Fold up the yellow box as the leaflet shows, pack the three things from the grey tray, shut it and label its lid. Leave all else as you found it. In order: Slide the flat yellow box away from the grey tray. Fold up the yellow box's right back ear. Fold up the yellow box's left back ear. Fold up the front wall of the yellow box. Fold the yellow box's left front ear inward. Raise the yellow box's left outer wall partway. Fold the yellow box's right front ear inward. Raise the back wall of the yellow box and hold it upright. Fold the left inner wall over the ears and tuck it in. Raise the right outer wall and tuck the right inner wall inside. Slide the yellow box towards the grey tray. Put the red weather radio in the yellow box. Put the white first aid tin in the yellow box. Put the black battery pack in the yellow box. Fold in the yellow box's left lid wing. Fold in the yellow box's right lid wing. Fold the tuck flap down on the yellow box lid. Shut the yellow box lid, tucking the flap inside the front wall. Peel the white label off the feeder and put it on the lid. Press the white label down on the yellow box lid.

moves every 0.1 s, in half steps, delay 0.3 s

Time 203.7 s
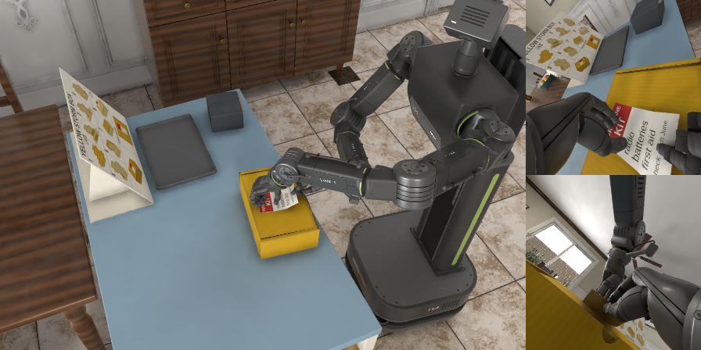C549 R521781482414545475457411487000t514535604i514543605m505538553r492536547l482535543e572794572 L503784478513599494588485455023t513479605i518444605m503443605r490442602l477440592e583724438

Li500494502
Lm500496502
Li500493502
Rt501504499i501496499
Rt500501500i500499500
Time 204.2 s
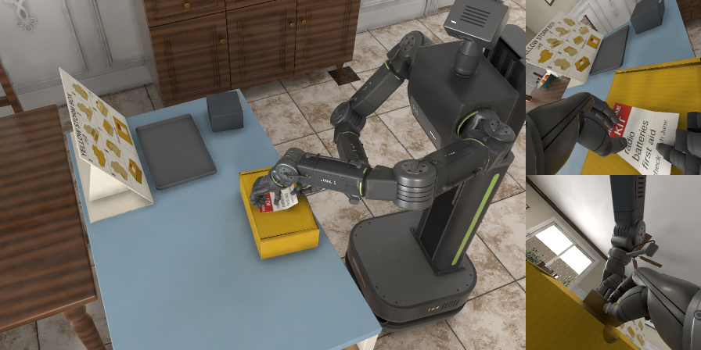C549 R521781482414545475457411487000t514535604i514543605m505538553r492536547l482535543e572794571 L503784477513599494588485455023t513479605i518444605m503443605r490442602l477440592e583724438

Rt500499500i500501500 Li501492501
Rt500498500i500502500
Rt500498500i499503500
Rt500497500i499503500 Li500491501
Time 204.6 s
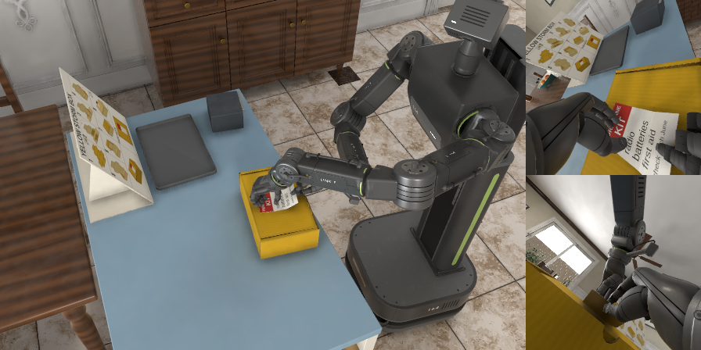C549 R521781482414545475457411487000t513534604i514544606m505538553r492536547l482535543e572794571 L503784477513599494588486455024t513479605i518444605m503442605r490442602l477440592e583724438

Rt500492500i499507500m500499503r500500502l500500502
Rt500491500i499507500r500499503l500499503
Rt499491500m500499506r500498506l500498505
Rt499493500m500500504r500499503
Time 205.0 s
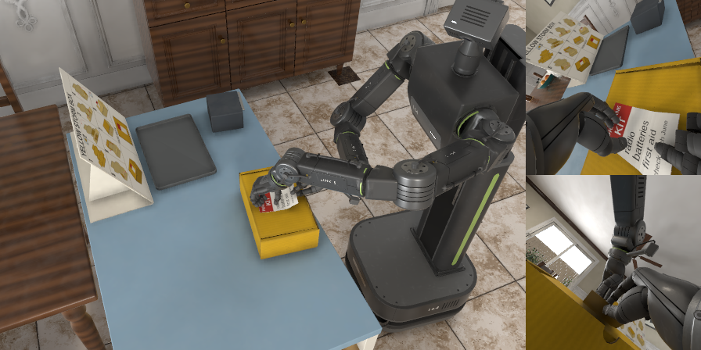C549 R521781482414545475457411487000t513532604i514546605m505538553r492536547l482535543e572794571 L503784477513599493588486455024t513479605i518443605m503442605r490442602l477440592e583724438

Rm500501503l500500503
Rt499498500m500500502r500500502l501500501
Rm500500502l501500501 Li500491502
Rt499501500l501500501
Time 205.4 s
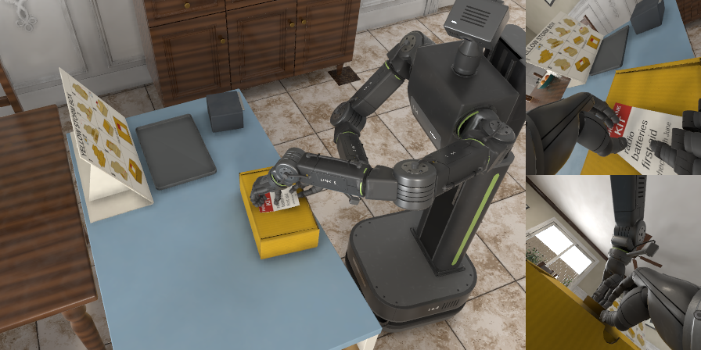C549 R521781482414545475457411487010t513522604i513553605m505537559r492534552l481533547e572794571 L503784477513599494588486455024t513479605i518443605m503442605r490442602l477440592e583724438

R500496503t499502500m500500502r500500502l500500501
R501494502t499502500l500500501e506506498
R501490502t499502500e512510496
R502488503t499502500r500500501e516512495
